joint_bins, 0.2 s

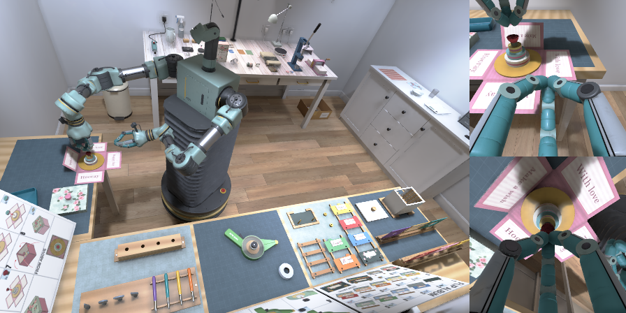R joints 81 27 -71 74 123 -126 -76, 598 -190 100, 0 0 -100, -96 27 0, 0, tips 0 -7 148, 8 5 148, -6 4 148. L joints 63 4 -109 113 9 -94 -117, 459 -177 50, 79 -56 -25, -40 -78 48, 0, tips 0 8 146, 6 -4 147, -7 -3 147. Torso joints 308. Base. Camera 872 694 987, -62 -31 -72, -61 77 19

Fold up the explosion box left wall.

127 128 128 129 127 129 128 1 128 131 127 126 126 127 132 126 126 127 128 127 127 124 128 129 1 128 128 128 128 128 128 128 128 128 128 128 128 128
